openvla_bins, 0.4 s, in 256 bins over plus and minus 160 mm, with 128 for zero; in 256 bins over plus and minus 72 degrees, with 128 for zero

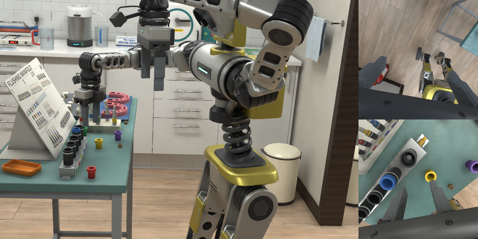R -308 6 1634, -5 95 30, 52 -23 82, 42. L -62 -91 1051, -5 95 30, -30 -30 90, 110. Base. Camera 626, 5 -95 -30

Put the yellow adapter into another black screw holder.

143 156 150 128 128 128 97 128 128 128 128 128 128 255 128 128 128
